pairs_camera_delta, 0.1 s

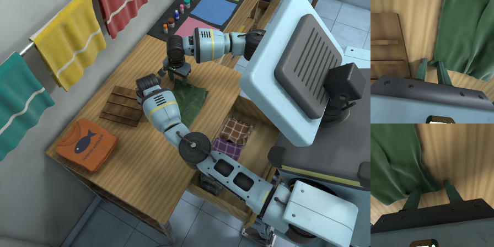R -32 -191 1242, 3 48 88, -86 -44 27, 58. L -126 -36 1158, 2 47 88, 86 44 -26, 25. Base. Camera 1811, -2 -48 -88

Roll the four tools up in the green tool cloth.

R: position x=+1 y=+1 z=+3 grip=-3 | L: position x=+0 y=+1 z=+2 rotation rx=+0.0 ry=+0.0 rz=-0.1 grip=+1 | base forward=+0 left=+0 turn_left=+0.0
